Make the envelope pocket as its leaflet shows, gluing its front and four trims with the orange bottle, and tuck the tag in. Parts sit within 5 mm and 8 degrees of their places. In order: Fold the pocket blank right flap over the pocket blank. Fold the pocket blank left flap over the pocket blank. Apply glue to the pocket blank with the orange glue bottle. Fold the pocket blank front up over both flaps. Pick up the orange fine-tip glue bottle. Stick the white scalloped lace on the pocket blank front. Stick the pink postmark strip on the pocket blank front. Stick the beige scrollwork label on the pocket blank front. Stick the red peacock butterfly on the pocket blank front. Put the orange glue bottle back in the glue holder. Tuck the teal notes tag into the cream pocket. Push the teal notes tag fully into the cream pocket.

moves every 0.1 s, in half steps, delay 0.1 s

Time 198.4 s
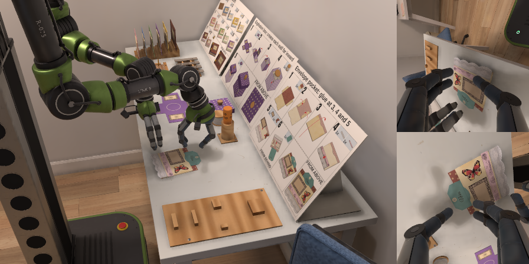C535 R493695508479598501402479503036t500473645i512526647m488526646e416622462 L462694504523572434476569568036t500527645i512474646m488474647e381622570

R491518510 L498536501
R492512507 L498522501
hold
hold
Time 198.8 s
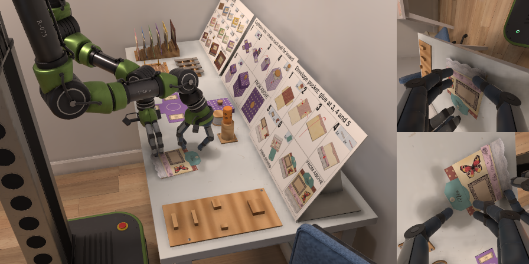C535 R492698509479598501402479504036t500473645i512526647m488526646e416622463 L462700504523572434476569568033t500524645i512474646m488474647e382622570

R500500500 Lt500504501
Lt500505501
hold
R497502499 Lt500506502
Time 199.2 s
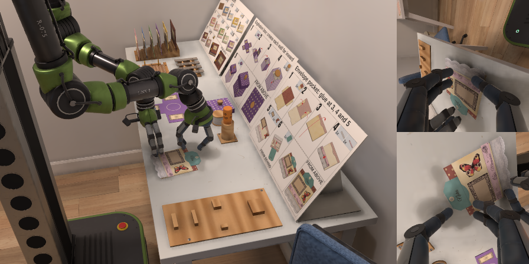C535 R492698510479598501402479504036t500473645i512526647m488526646e416622463 L462700504523572435476569568033t500524645i512474646m488474647e382622570

R497514497 Lt500507502
R499528496500502500500
R496530495 Lt500508502
R495522498
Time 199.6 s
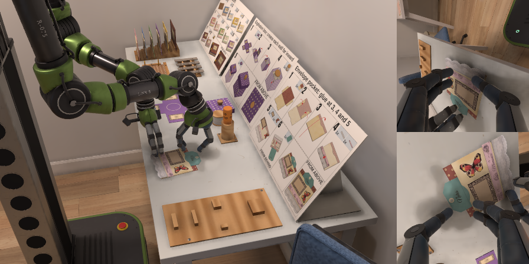C535 R492701509479598501402479505036t500473645i512526647m488526646e417622463 L462700504523572434476569568033t500524645i512474646m488474647e382622570

R490512497 Lt500509502
R488504496
R487502494 Lt500510502
R485502495
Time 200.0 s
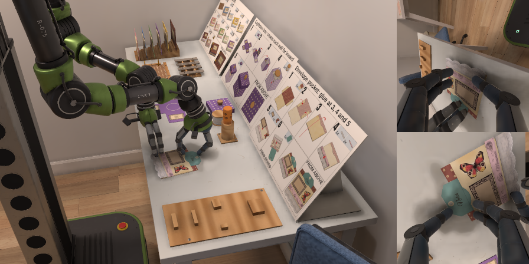C535 R491703509479598501402479505036t500473645i512526647m488526646e416622463 L462700504523572434476569568033t500525645i512474646m488474647e382622570

R485502495500500500500t500499501 Lt500511502
R485502495
R484502493
R484504493 Lt500512502
